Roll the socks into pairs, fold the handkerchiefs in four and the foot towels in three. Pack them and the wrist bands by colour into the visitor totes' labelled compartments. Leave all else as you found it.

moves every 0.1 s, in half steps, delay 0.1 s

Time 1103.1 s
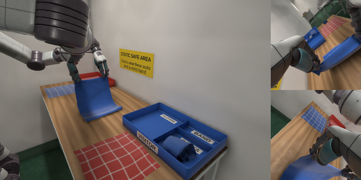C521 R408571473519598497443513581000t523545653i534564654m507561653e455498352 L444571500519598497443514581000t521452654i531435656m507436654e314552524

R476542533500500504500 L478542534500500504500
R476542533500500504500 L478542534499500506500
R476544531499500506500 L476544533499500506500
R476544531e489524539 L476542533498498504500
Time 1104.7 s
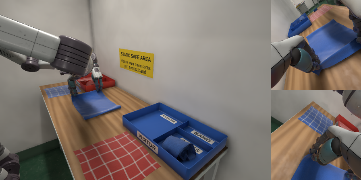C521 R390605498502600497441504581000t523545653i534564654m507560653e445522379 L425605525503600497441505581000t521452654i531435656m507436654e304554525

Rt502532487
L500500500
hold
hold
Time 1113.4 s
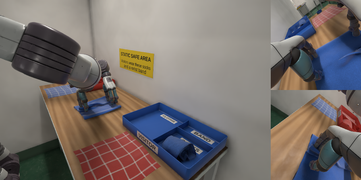C521 R420610457504600494441507581053t521522653i530595655m506594654e449515337 L457611482505600494441507581053t522478653i530406654m506405654e331559505

R496498503 L493500509502500502500t500500501i500500501m500501500
R493500505502500502500 L488498517t500492500i500505500m500502500
R491500507 L485496520504500502500t500499500i500501500
R491502505 L483500520503500504500t500498500i500503500
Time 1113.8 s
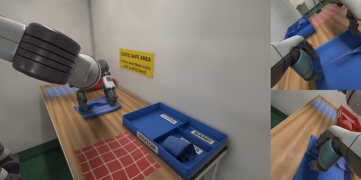C521 R419610458503600495441506581053t521522653i530595655m506594654e449515338 L455610485503600496441505581046t522474653i530409655m506407654e330558506

R493504505502500500500 L483502520503500504500t500490498i500508498m500504499
R498506504504500500500 L486504518503500504500t499500500i500501500m500501500
R498508502504500502500 L488508515504500502500t500502500m500501500
R498508502 L493510509504500502500t500505501
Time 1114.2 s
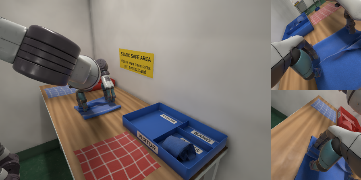C521 R418611459502600497441504581053t521522653i530595655m506594654e449516338 L452611489501600499441502581042t521472653i530411655m506409654e328558508

L495510507i500499500
R500502500
hold
hold
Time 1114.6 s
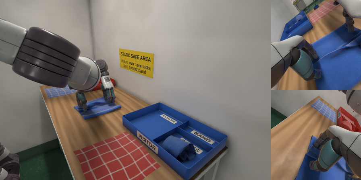C521 R418612459502600497441504581053t521522653i530595655m506594654e449517338 L451612490500600500441500581045t521474653i530410655m506409654e328558509

hold
R500504500505500505500
R500506498511500507500e494508479
R500506496515500510500
R501504494513500510500
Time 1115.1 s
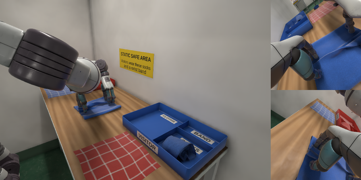C521 R417613459498600504441496580052t521522653i530595655m506594654e447518334 L451612490500600499441500581045t521474653i530410655m506409654e328558509

R500504496507502507500
hold
R500500502502500500500
hold
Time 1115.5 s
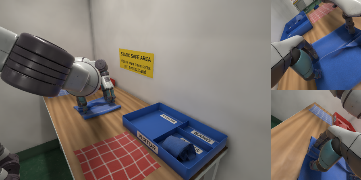C521 R417613459495600507441491581052t521522653i530595655m506594654e446520332 L451612490500600500441500581045t521474653i530410655m506409654e328558509

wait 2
R500502500
Rt500500501
R500504500
hold
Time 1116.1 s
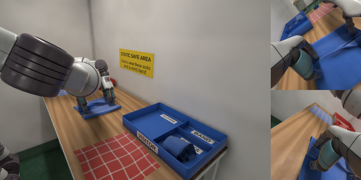C521 R417613459495600507441491581052t521522654i530595655m506594654e446520332 L451612490500600500441500581045t521474653i530410655m506409654e328558509

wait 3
R500502502t500496500i500503500m500503500
R498502504t500491499i500506500m500507500
R495502505t500487499i500509500m500509500
R495502505t500483499i500510500m500510500
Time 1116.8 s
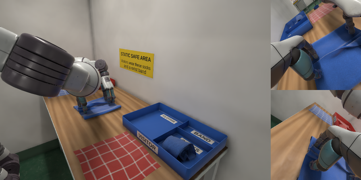C521 R417613460495600507441491580061t521517653i530599655m506599654e446520333 L451612490500600499441500581045t521474653i530410655m506409654e328558509

R495502505t501482499i500511500m500511500
R495502505t501481499i500511500m500511500
R495502505t501483498i500510500m500510500
R495502505t501488499
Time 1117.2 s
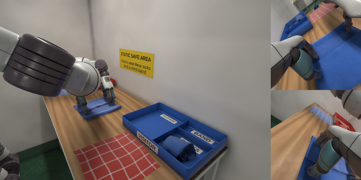C521 R416613461495600507441491581096t521496652i530613655m506613654e447521334 L451612490500600500441500581045t521474653i530410655m506409654e328558509

R495502505
R495502505t500499500
R497502506t500508502i500499500m500498500
R497500506t500516503i500495500m500497500
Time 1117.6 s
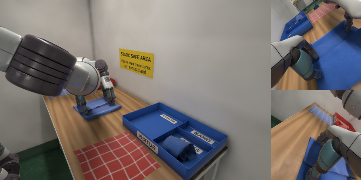C521 R415613462495600507441491580109t522488651i530617655m506617654e447521335 L451612490500600500441500581045t521474653i530410655m506409654e328558509

R495500505t500522503i500492501m500495500
R493504505t500519502i500492501m500495500
R495504505t500510500i500496500
R495502505t500503500m500498500
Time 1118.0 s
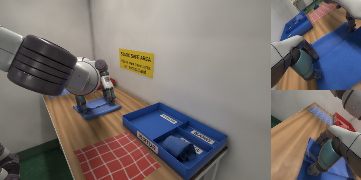C521 R415613463495600507441492581083t521507654i530609656m506611654e447521336 L451612490500600500441500581045t521474653i530410655m506409654e328558509

R495502505m500498500
Rm500497500
Rt500499499m500498500
Ri500501499
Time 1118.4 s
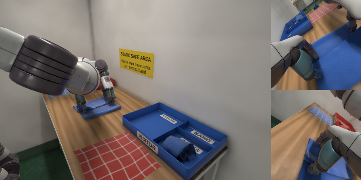C521 R414613464495600507441492581081t521507654i530608655m506608654e447521337 L451612490500600500441500581045t521474653i530410655m506409654e328558509

hold
Rt500501500i500499500m500498500
hold
R500502500498500500500
R500502502496500498500
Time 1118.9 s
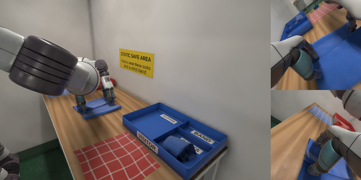C521 R414613464495600507441492581080t521507653i530607655m506607654e447521337 L451612490500600500441500581045t521474653i530410655m506409654e328558509

R498504502496500498500
R498504502496500498500
R500504500496500498500
R500502500
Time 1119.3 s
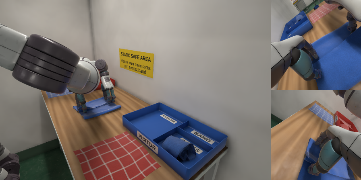C521 R414614464497600504441496581080t521507653i530607655m506607654e447520339 L451612490500600500441500581045t521474653i530410655m506409654e328558509

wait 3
R500504500
hold
R500504500
hold
hold
Rt501500500
R500504502t501496501i500505501m500505501
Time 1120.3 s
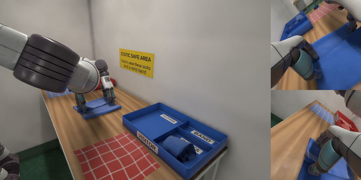C521 R414614464498600503441496581080t521507653i530607655m506606654e447520339 L451612490500600500441500581045t521474653i530410655m506409654e328558509

R498504502t501488501i500514501m500514501
R498504504t501485500i500515500m500520500
Rt500485498i500510499m500517499
R498504502t500489497i500510498m500512499
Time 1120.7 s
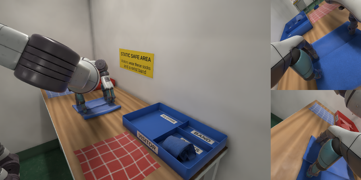C521 R413614465498600503441496581110t521493654i530623655m506625655e447521340 L451612490500600499441500581045t521474653i530410655m506409654e328558509

R498504502t500491497i500509497m500507499
R498504504t501493498i500507498
R498502504
R498502504i500497501
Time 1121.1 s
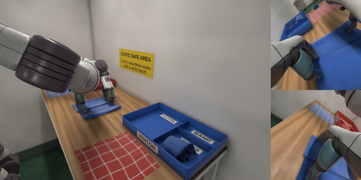C521 R413614465498600503441496581119t521485651i530632653m506631654e447521340 L451612490500600500441500581045t521474653i530410655m506409654e328558509

R498504504m499500500
R498504504t500506502i500495502m500497501
R498504504t500515504i500492502m500493501
R498504504t500518505i500491503m500493501
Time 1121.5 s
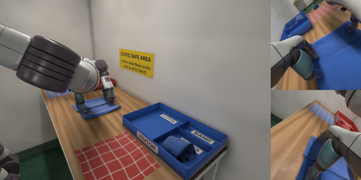C521 R412614466498600503441496581119t521488652i530626655m506629654e447521341 L451612490500600500441500581045t521474653i530410655m506409654e328558509

R498504504t500514503
R496506503t500508502m500496500
R496506503t500502501i500499500m500498500
R498504504t501499500i500502499m501500500
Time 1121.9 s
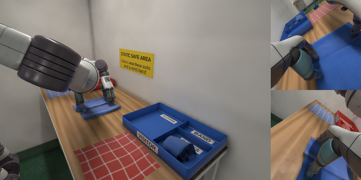C521 R412614467498600503441497581106t521495654i530620656m506623655e447521342 L451612490500600499441500581045t521474653i530410655m506409654e328558509

R498504504t501499500m500501500
R498504504t501500500i500503499
R496504503t501500500
hold
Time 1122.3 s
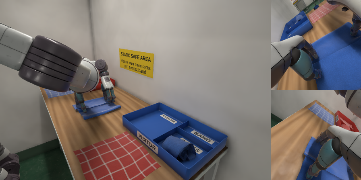C521 R412614467498600503441496581111t521492653i530623655m506624655e447521343 L451612490500600500441500581045t521474653i530410655m506409654e328558509

Rt500501500
hold
hold
R500494500498500500500t501509502i500496501m500498500 L502494498
R502484498t501520503i500488502m500494500 L502486496
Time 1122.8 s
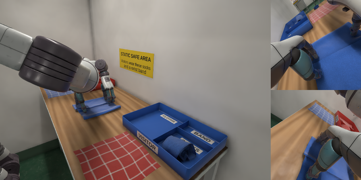C521 R411614467498600503441496581112t521491653i530623655m506624655e448521343 L451612490500600500441500581045t521474653i530410655m506409654e328558509

R504478497t501531503i500481502m500489500 L507480493502500500500
R507478491498500500500t501529501i500482501m500489500 L510482487
R514484482t501521499i500487500m500491500 L515488480
R517490480t499476497i500515497m501500500 L515494480
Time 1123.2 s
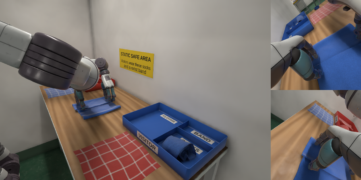C521 R412610466499600502441498581063t522524656i530603657m506612655e448519340 L453609488500600500441500581045t521474653i530410655m506409654e330557508

R510498487t499473497i500515497m500499500
Rt499481497i500508498m500496500
Rt500501498i500495499m500492500
Rt500508500i500491500m500490500
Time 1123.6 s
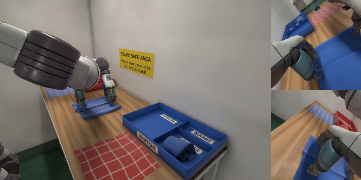C521 R414609464498600501441498581087t521503653i530613655m506608655e448518339 L454608485500600501441499581045t521474653i530410655m506409654e331557508

R500500500t500510500i500490500m500489500 L500500500
R504498497t500511500i500489500m500489500 L502498496
R511492491t500511500i500489500m500495500 L509492491
R516490486500500498500t500510500i500489500m500495500 L514488488
